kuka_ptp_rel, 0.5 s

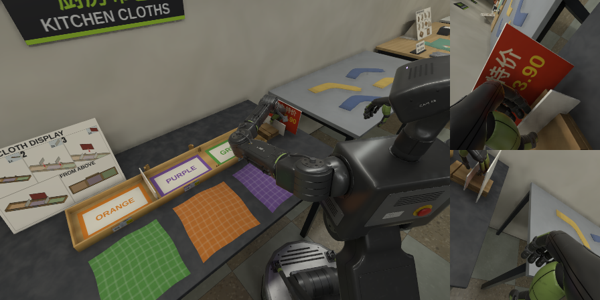R joints 102 79 -81 132 -100 76 -136, 397 -271 204, 0 1 -100, 98 19 0, 51, tips 14 14 124, 21 80 125, 4 80 125, -12 81 122, -27 83 110. L joints 72 26 -68 72 70 -51 -28, 652 79 73, 34 7 -94, -45 89 -9, 29, tips 15 -25 124, 21 -69 126, 4 -69 126, -12 -70 122, -28 -71 109. Torso joints 351. Base. Camera -306 500 764, 74 -11 -66, -16 -99 -2

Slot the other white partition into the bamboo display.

L: PTP_REL {A1 -0.38, A2 -0.11, A3 -0.08, A4 -0.23, A5 -0.17, A6 0.42, A7 -0.15}
L: GRIP(19.4)
L: SET_thumb({thumb_x 0.0, thumb_y -5.3, thumb_z -0.1})
L: SET_index({index_x 0.3, index_y 6.6, index_z -0.4})
L: SET_middle({middle_x 0.0, middle_y 6.0, middle_z 0.0})
L: SET_ring({ring_x 0.0, ring_y 5.0, ring_z 0.0})
L: SET_little({little_x 0.3, little_y 4.3, little_z 0.1})
